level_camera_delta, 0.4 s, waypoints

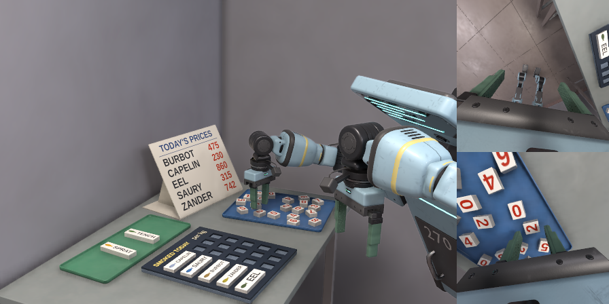R 108 690 1737, 0 100 0, -67 0 -74, 46. L 264 492 1043, 0 100 0, -34 0 94, 110. Base. Camera 741, 0 28 96, 100 0 0

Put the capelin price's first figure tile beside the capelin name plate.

R501525502500500500500 B500500500
